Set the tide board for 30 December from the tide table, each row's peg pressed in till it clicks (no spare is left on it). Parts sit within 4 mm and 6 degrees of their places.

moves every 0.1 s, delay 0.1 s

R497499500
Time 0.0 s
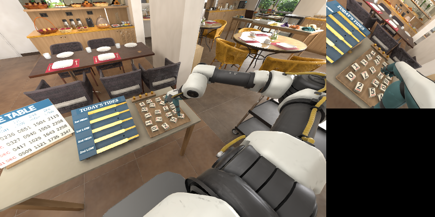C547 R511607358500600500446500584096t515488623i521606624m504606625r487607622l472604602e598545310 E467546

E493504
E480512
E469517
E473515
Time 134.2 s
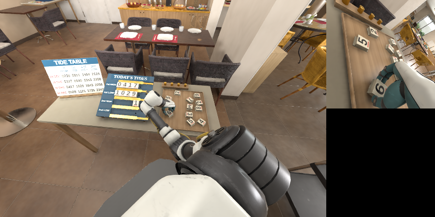C551 R511659373513598487579498561037t515521624i524572626m506572625r490543556l478542551e522625294 E460550

R500492499t500491500i499510500m500510500r500499502l500499501
R500485499r500496503l501498505
R500473499i500506500m500506500r500499505l500499503
R500463499t500498500r500499503l501498505
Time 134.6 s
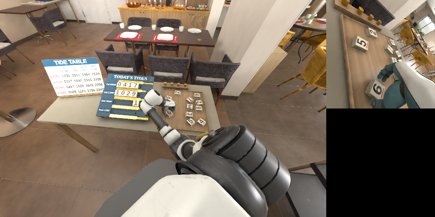C551 R511657374513598487579498561053t515513625i523581626m507581625r490542557l478541552e522625295 E460550

R500464499r500500506l501499504
R500472498r500499505
R500484498
Rr500500502l500500502
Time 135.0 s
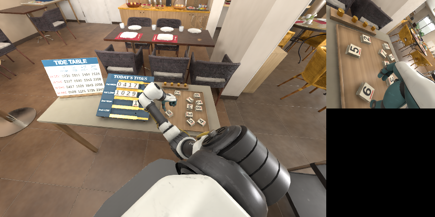C551 R511644374513598487579498561056t515511624i524582625m507582625r490540564l479539558e522623298 E460550

Rl500500501
Rr500500501
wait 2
R500498499499495501500
R500498499497490501500t500505500i500498500m500498500
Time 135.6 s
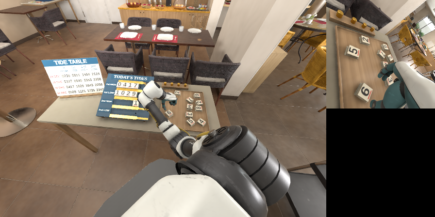C551 R511643373513598487579498561056t515511624i524582626m507582625r490540566l479539559e522623299 E460550

R501498499493481502500t500503500i500497500m500497500
R501498499490473503500t500504500i500498500
R502498499488464504500t500499500m499500500
R503498499488459504500t500500499i500499500m500499500
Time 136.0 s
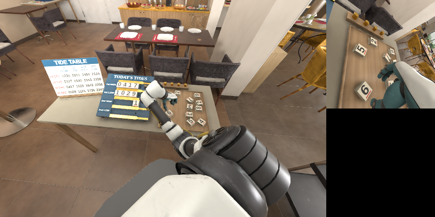C551 R512643373514597481562506578051t515514625i524580626m507580625r490540566l479539559e527624298 E460550

R503498499488456504500t500499500
R503498498489455505500t500501500
R502499498489455506500
R502500497490455507500
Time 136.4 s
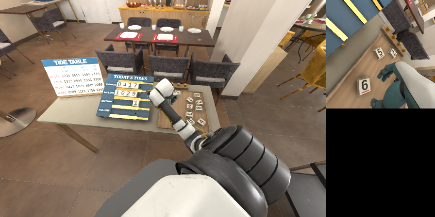C551 R513643373522595476507523597051t515514624i524579626m507579625r490540566l479539559e542622300 E460550

R501500497490455507500
R501501496490455508500
R501502496491455509500
R502504496492456510500
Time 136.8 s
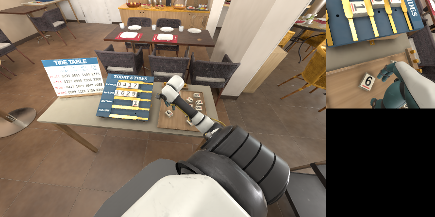C551 R514643372529593478447534578049t515515624i524579626m507579625r490540566l479539559e563611306 E460550

R502504497493457511500
R501504499494458511500
R500505500496458512500
R500506501497459512500
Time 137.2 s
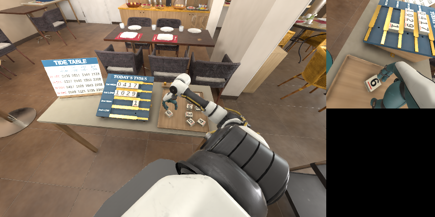C551 R515646371527595486409530528049t515515624i524579626m507579625r490540566l479539559e574600311 E460550

R499507500498459513500
R497507500499459514500
R495506499501462514500
R494505498501467513500
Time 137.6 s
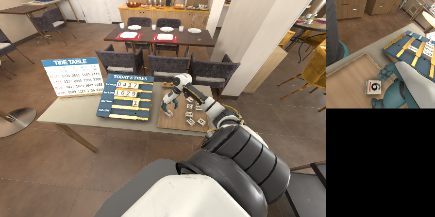C551 R514649372514599495405513472049t515515624i524579626m507579625r490540566l479539559e568600315 E460550

R495504498501475510500
R497502499501484506500
R499501499501492503500
R500499499
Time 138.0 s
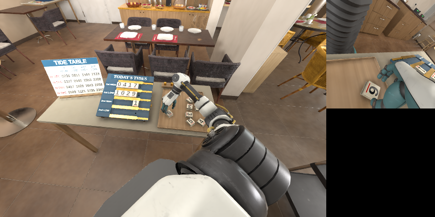C551 R512651372501600499420500440049t515515624i524579626m507579625r490540566l479539559e561603318 E460550

R500498498500500500500
hold
hold
R500502499
R500505499
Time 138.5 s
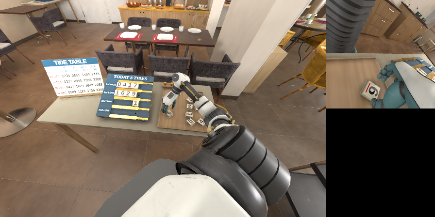C551 R511651372500600500421499438049t515515624i524579626m507579625r490540566l479539559e561603318 E460550

R500510499
R501513499
R501515499
R500514499
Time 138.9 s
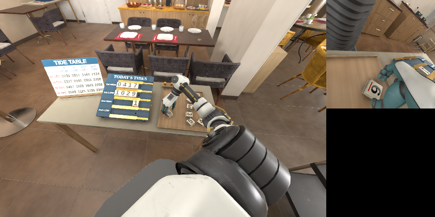C551 R512656372500600499421499438049t515515624i524579626m507579625r490540566l479539559e559604317 E460550

R499511499
R499506499
R500502499
hold
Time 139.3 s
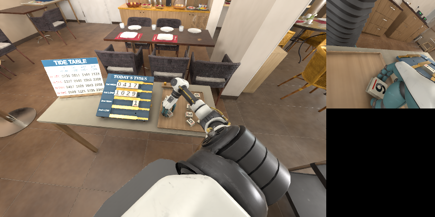C551 R512661372500600499421499438049t515515624i524579626m507579625r490540566l479539559e557606316 E460550

hold
hold
R500497499t500505500i500495500m500495500
R501497499
Ri500495500m500495500
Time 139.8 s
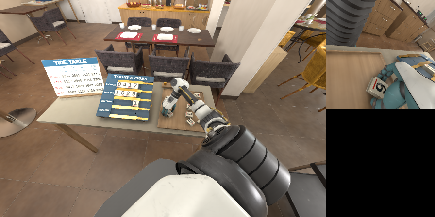C551 R512661372500600500421500438045t515517624i524577626m507577625r490540566l479539559e557606316 E460550

Rt500504500i500494500m500495500
Rt500504500i500495500m500495500
Rt499500500
Rt500508499i500497499m500497499r500500499
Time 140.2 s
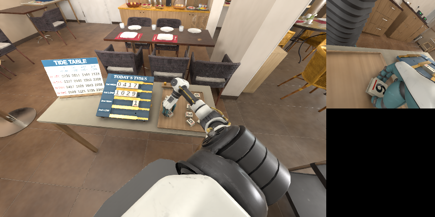C551 R512661372500600500421500438037t515519625i524572626m507572626r490540566l479539559e557606316 E460550

R500498499t501517496i499493498m499494497r500500497l501500497
R500494500t502525493i499490497m499491496
R500489500t502523494r500500497
R499481500501501500500t502523494i499488497m500489497r500500497l501500497
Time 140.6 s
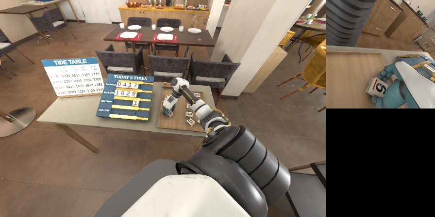C551 R512660372500600500421500438035t515522624i524572625m506572625r490540563l479539557e557606316 E460550

R497474499501502500500m500488497
R489469500504506501500r500500497
R480468501507512502500r500500497l500500498
R464470500510519503500
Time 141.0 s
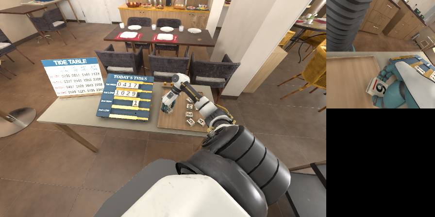C551 R509650373499600504418501443034t515522624i524571625m507571625r490540560l479539554e562603317 E460550

R451474499513524505500
R444477499515526507500r500501498l500501498
R444479499516526508500
R450483500515524506500
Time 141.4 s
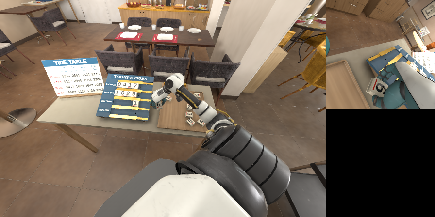C551 R490640374497597522404503473034t515522624i524571625m507571625r490540558l479540552e564606313 E460550

R456487501514522504500r499501499l500501499
R464492501512519502500
R472496500509515500500
R481498499506510500500t503523494r500502499l500501500
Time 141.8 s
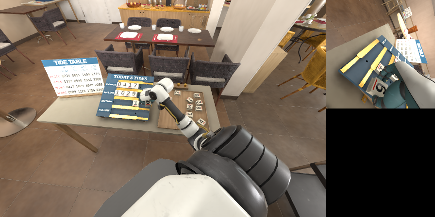C551 R474636375501592539400500502034t515522624i524571625m507571625r490541556l478541551e544621302 E460550

R488499498504506499500
R495500498502503499500
hold
hold
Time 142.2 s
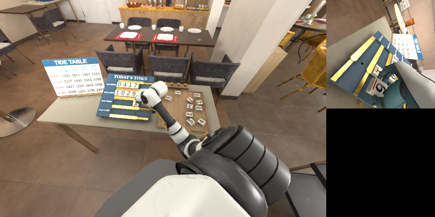C551 R470636375505590543401500510034t516522624i524571625m507571625r490543556l478542551e531625296 E460550

hold
hold
hold
R499499500
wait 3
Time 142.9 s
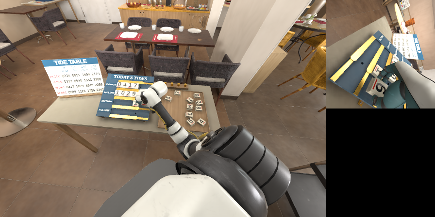C551 R470636376505590543401500510034t516522624i524571625m507571625r490543556l478542551e531625295 E460550

R500503500
R500509502
R501513504500499500500
R501512504
R500511504
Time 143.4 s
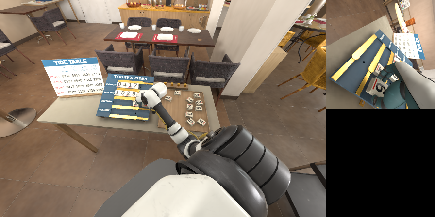C551 R470639377504590543400500510034t516522624i524571625m507571625r490543556l478542551e532625295 E460550

R500508502
R499505500
R499503498t501523494
R498502497499500500500
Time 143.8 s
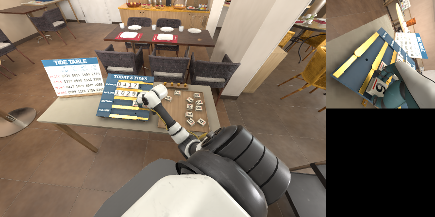C551 R470643378504590543400500509034t516522624i524571625m507571625r490543556l478542551e532625295 E460550

R498501498496500501500
R498501500493500501500
R497502502491500501500
R492501502493500500500
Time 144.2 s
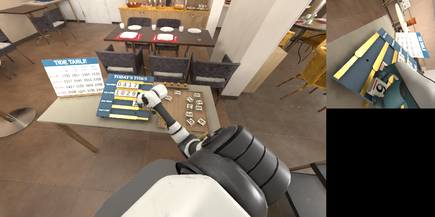C551 R470645378503592539400500509034t514522624i524571625m506571625r490543556l478542551e532625297 E460550

R487501501
R481501502
R477501502
R472500502
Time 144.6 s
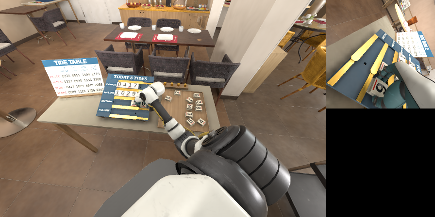C551 R465645379503594533400500510034t515522624i524571625m506571625r490543556l478542551e526623299 E460550

R470499502501500500500
R474498501
R481498501
R490498500
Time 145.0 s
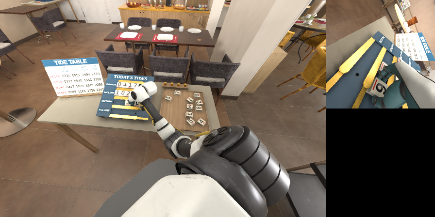C551 R455645380503594534400500510034t515522624i524571625m506571625r490543556l478542551e515622299 E460550

hold
hold
hold
hold
R501498499t501512498i499494499m500494498
